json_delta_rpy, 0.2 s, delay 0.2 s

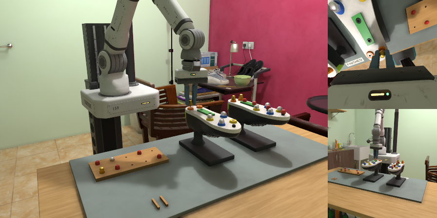R 521 125 192, -1 0 -100, -36 -93 0, 14. Base. Camera 1236 -423 445, -82 49 -30, 52 85 -2

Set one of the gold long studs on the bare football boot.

{"arm": {"position": {"x": -0.4, "y": 0.6, "z": -4.2}, "grip": 0.00}}
